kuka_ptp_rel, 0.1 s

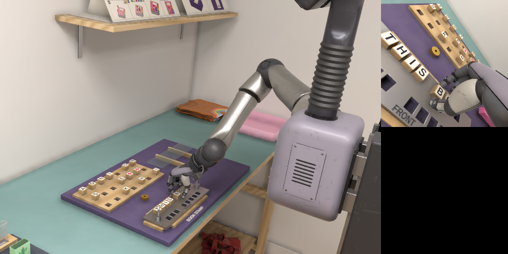R joints 112 44 29 124 25 48 -66, 446 -146 49, 0 0 -100, 100 -1 0, 13, tips 12 21 104, 13 57 105, 6 37 60, -8 35 52. Torso joints 811. Base. Camera -90 898 726, 41 -84 -36, -87 -48 11

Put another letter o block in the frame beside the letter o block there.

PTP_REL {A1 1.45, A2 -0.50, A3 -0.11, A4 -1.54, A5 2.52, A6 -1.82, A7 -1.78}
GRIP(15.8)
SET_middle({middle_x 0.0, middle_y 0.2, middle_z 1.7})
SET_ring({ring_x 0.0, ring_y 0.0, ring_z 0.9})
